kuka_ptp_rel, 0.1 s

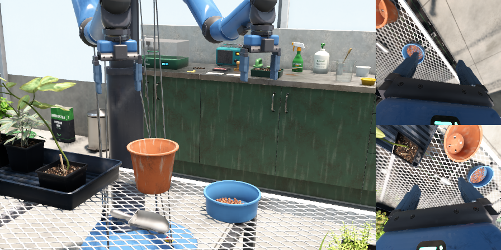R joints 0 49 66 0 -114 0, 682 -216 344, 0 0 -100, 0 100 0, 94. L joints 0 50 66 0 -115 0, 684 216 352, 0 0 -100, 0 100 0, 94. Torso joints 816. Camera 1764 -465 553, -89 37 -27, 38 92 1

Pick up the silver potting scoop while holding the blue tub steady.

R: PTP_REL {A1 -0.01, A2 0.06, A3 -0.21, A4 0.02, A5 0.10, A6 -0.01}
L: PTP_REL {A1 0.00, A2 0.07, A3 -0.20, A4 0.02, A5 0.14, A6 0.00}
